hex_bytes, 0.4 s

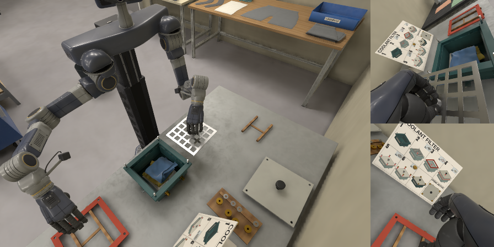R -399 677 187, 6 100 -6, 73 -9 -68, 55, tips 15 12 124, 21 82 125, 4 82 125, -13 82 121, -28 84 109. L -7 755 594, -2 99 -11, 22 12 97, 4, tips 15 -38 123, 21 -62 126, 3 -52 124, -13 -52 122, -28 -54 109. Base. Camera 916, -4 76 65, 100 5 0

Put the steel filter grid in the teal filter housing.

8008008008008008006D78008008008008008008008008008008008008008008009776597FB8197F983FFFF800800800800800800800800800800800800800800800800800800
